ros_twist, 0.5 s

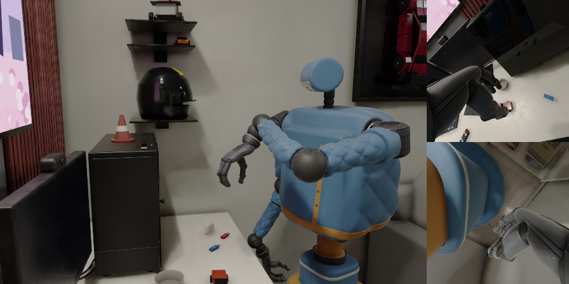R -12 -275 497, -84 41 -35, 31 -15 -94, 35, tips 17 21 124, 26 72 125, 6 72 124, -15 73 121. L 414 -77 1069, -1 1 -100, -99 14 1, 43, tips 17 -17 124, 26 -77 125, 6 -77 125, -15 -77 121. Camera 1023 883 1386, -48 -86 -16, -87 48 0

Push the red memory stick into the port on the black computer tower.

right_twist: {linear: {x: 0.000, y: 0.000, z: 0.000}, angular: {x: 0.00, y: 0.00, z: 0.00}}
right_gripper: {position: 0.035}
right_thumb: {thumb_x: 0.000, thumb_y: 0.000, thumb_z: 0.000}
right_index: {index_x: 0.000, index_y: 0.000, index_z: 0.000}
right_middle: {middle_x: 0.000, middle_y: 0.000, middle_z: 0.000}
right_ring: {ring_x: 0.000, ring_y: 0.000, ring_z: 0.000}
left_twist: {linear: {x: -0.060, y: -0.146, z: -0.140}, angular: {x: 0.01, y: 0.01, z: -0.60}}
left_gripper: {position: 0.044}
left_thumb: {thumb_x: 0.000, thumb_y: 0.000, thumb_z: 0.000}
left_index: {index_x: 0.000, index_y: 0.000, index_z: 0.000}
left_middle: {middle_x: 0.000, middle_y: 0.000, middle_z: 0.000}
left_ring: {ring_x: 0.000, ring_y: 0.000, ring_z: 0.000}
